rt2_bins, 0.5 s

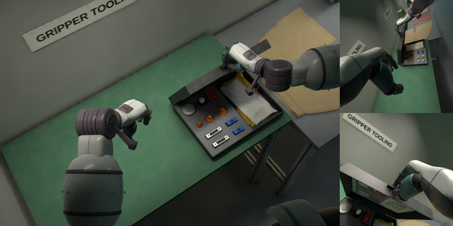R 739 109 342, 45 15 -88, 84 27 47, 6, tips 21 46 153, 29 72 155, 6 73 154. L 510 506 444, 0 0 -100, -74 67 0, 60, tips 22 -18 153, 30 -98 155, 6 -98 155. Base. Camera -41 510 1490, 48 -10 -87, -27 -96 -4

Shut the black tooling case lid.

0 103 119 115 135 106 128 255 128 128 128 128 128 128 128 128 128 128 128 128 128 128 128 127 128 128 128 128 128 128 128 128 128 128 128 128
